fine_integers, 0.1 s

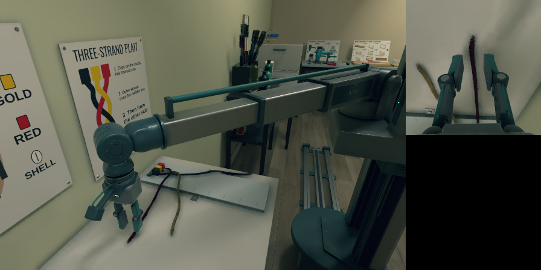R 648 735 825, 0 -1 -100, 99 13 0, 28. Base. Camera 314 1060 1271, 34 -83 -43, -93 -37 -2
64840,73545,82541,20671,23590,-39,2805,0,0,0

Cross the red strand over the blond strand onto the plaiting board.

64851,73519,82146,20644,23615,-22,2805,-1,2,1
